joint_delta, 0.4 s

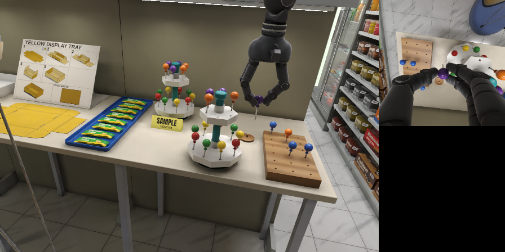R joints 54 118 -86 120 -57 -1 22, 247 -780 209, 2 -1 -100, 33 94 0, 15, tips 0 -19 176, 15 18 178, -15 19 177. Torso joints 889. Base. Camera -384 -432 464, 87 -19 -46, -19 -98 5

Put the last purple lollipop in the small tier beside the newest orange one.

R482535510604506475298485t500510496i500491497m500492498 B500500500
